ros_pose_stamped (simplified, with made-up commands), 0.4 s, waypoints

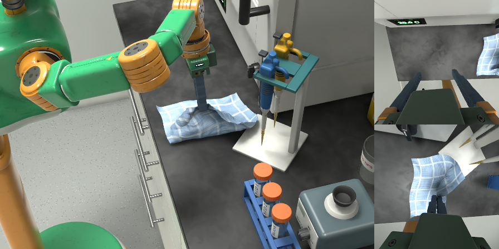R 383 -177 966, 6 -18 -98, -9 -98 17, 2. L 403 105 1065, 0 0 -100, 0 -100 0, 80. Camera 78 -1069 1927, 20 65 -74, 95 -31 -2
right_pose: {position: {x: 0.3832, y: -0.1766, z: 0.9664}, orientation: {x: 0.995, y: -0.040, z: 0.033, w: 0.088}}
right_gripper: {position: 0.0023}
left_pose: {position: {x: 0.4030, y: 0.1047, z: 1.0652}, orientation: {x: -1.000, y: 0.000, z: 0.001, w: 0.001}}
left_gripper: {position: 0.0800}

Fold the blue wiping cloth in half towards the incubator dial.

right_pose: {position: {x: 0.3881, y: -0.1180, z: 0.9457}, orientation: {x: 0.990, y: -0.039, z: 0.030, w: 0.134}}
right_gripper: {position: 0.0000}
left_pose: {position: {x: 0.4033, y: 0.1055, z: 1.0648}, orientation: {x: -1.000, y: 0.000, z: 0.001, w: 0.000}}
